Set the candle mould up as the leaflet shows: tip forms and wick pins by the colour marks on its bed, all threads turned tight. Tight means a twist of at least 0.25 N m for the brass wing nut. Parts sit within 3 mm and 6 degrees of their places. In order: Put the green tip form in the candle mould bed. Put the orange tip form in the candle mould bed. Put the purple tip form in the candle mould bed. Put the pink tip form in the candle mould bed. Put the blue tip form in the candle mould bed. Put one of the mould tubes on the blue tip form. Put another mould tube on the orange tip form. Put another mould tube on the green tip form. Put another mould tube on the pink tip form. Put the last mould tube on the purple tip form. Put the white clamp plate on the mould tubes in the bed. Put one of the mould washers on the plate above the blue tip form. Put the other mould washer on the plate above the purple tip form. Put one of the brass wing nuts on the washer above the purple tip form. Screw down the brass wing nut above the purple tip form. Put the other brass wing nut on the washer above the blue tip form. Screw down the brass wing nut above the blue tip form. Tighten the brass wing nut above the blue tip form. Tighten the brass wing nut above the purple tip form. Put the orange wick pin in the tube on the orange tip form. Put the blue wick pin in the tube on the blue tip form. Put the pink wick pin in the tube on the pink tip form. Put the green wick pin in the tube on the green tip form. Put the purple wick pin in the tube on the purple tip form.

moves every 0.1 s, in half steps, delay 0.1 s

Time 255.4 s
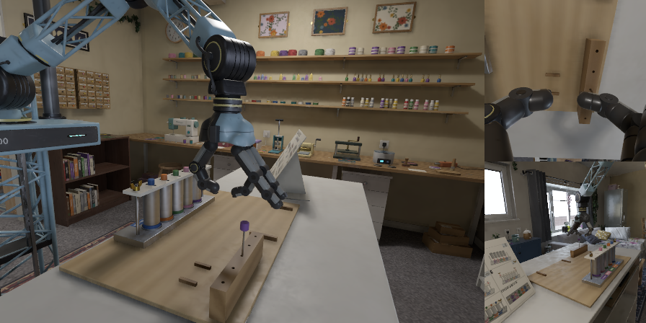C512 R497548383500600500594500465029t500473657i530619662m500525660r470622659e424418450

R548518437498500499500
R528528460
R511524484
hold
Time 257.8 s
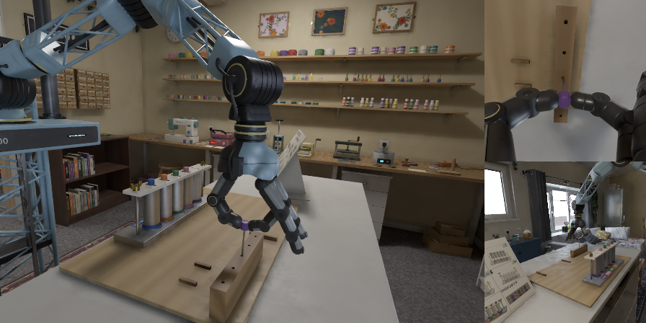C512 R507559368500600500594500465012t500480657i530605672m500516659r470606670e434433438

R498428499r500492504
R497418510e475458515
R485428535e471452535
R473446563r500497501e464446552
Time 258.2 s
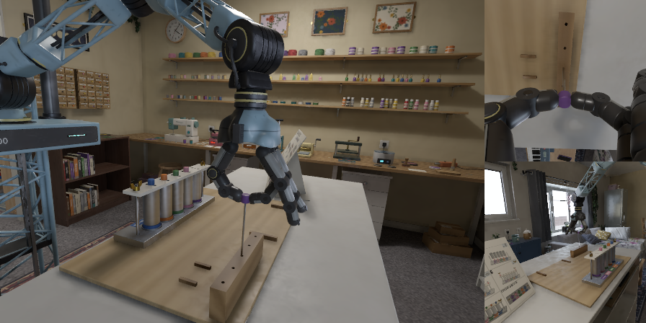C512 R506544370500600500594499465012t500481657i530602674m500516659r470597675e429426440

R464464587e457444562
R458474598e453446567
R457478604e450448569
R457478604e448450564
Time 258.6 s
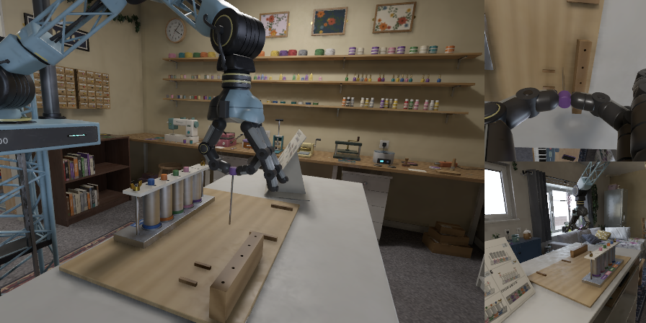C512 R498536388501600500594499465012t500481657i530602674m500516659r470595676e420414452

R457480604e445454561
R457480604e443458558
R457480604e440460555
R457480604e439462551
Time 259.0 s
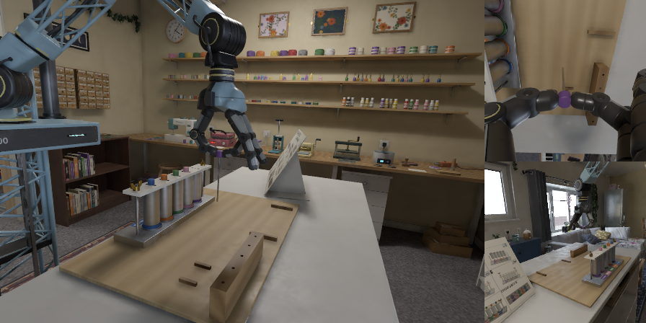C512 R489531411501600499594499465012t500481657i530602674m500516659r470595676e408403466

R457478604501500502500e438464546
R459478605e437466544
R459480605e436468541
R457480602e435470537
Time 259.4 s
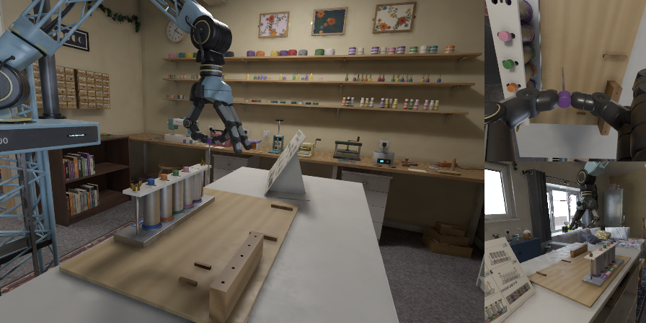C512 R480526433501600500594499465012t500481657i530602674m500516659r470595676e394395476

R457478604e434472533
R457478604e433474528
R457480602e436476525
R462486593e446482521
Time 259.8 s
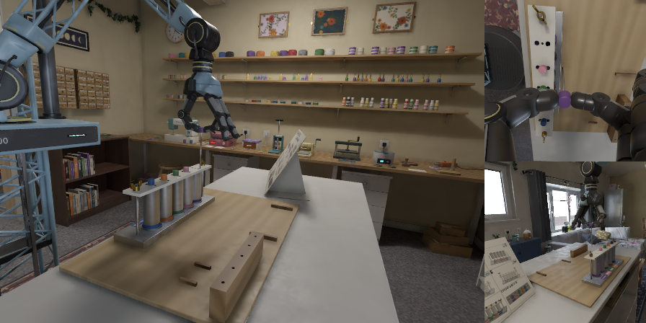C512 R471521455501600499594499465012t500481657i530602674m500516659r470595676e379389483

R472504567e470492518
R484518539e490502514
R495516515e500502506
R499506504502500501500e502500501
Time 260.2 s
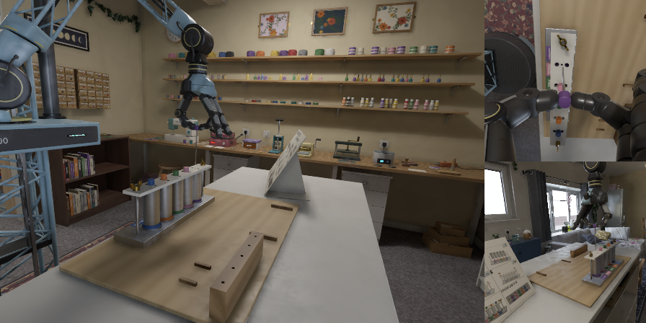C512 R466522468500600499594499465012t500481657i530602674m500516659r470595676e372387487

hold
R499502498
R500504500
R499510502
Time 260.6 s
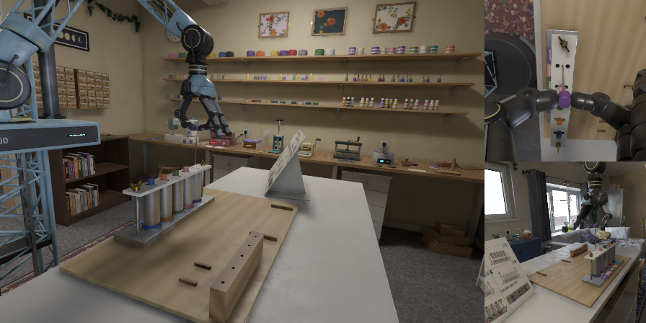C512 R465522468500600500594500465012t500481657i530602674m500516659r470595676e372387488

R499516502
R498516499
R499512498
R499510496
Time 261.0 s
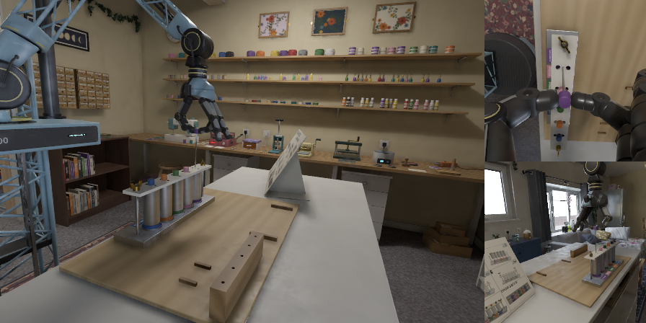C512 R465524468500600500594500465012t500481657i530602674m500516659r470595676e373387488

R499512498
R501512498
R500510500
hold
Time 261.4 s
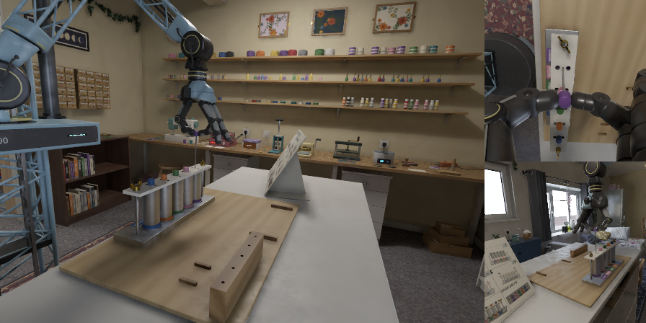C512 R465526467500600500594500465012t500481657i530602674m500516659r470595676e374388488

R498504499
hold
hold
hold
hold
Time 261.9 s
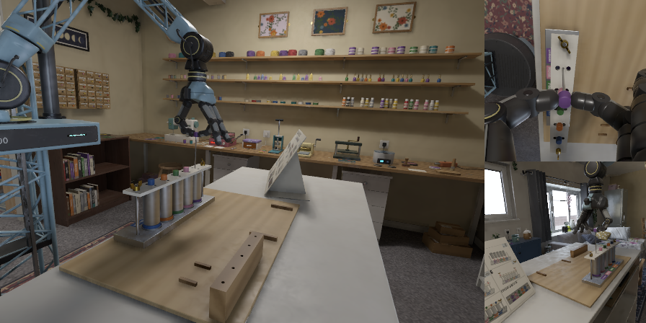C512 R465527468500600500594500465012t500481657i530602674m500516659r470595676e375388488

R500494500
R500486500
R500484500
R501486498
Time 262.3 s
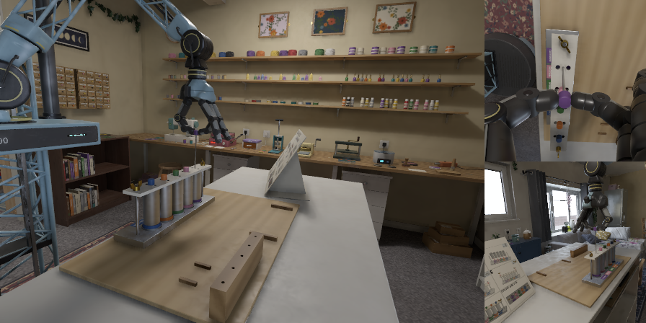C512 R465525468500600500594500465012t500481657i530602674m500516659r470595676e374388488

R501492498
R500498500
hold
hold
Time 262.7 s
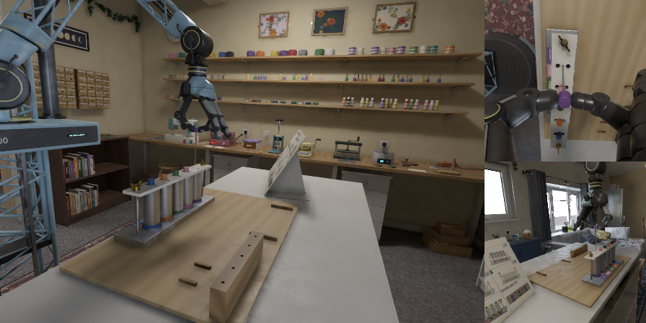C512 R465523467500600500594500465012t500481657i530602674m500516659r470595676e373387487

R499506502
R501510502
R502512501
R501512498
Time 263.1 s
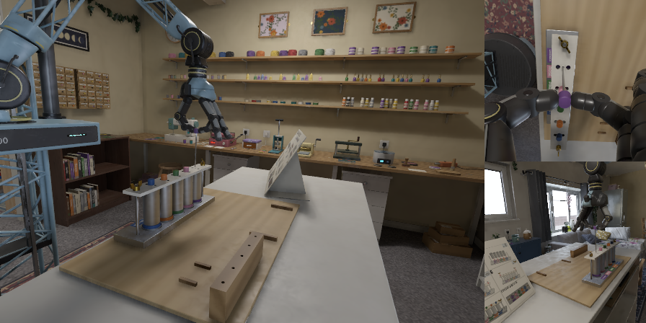C512 R465524468500600500594500465012t500481657i530602674m500516659r470595676e373387488

R499512496
R499512496
R499512498
R498510499
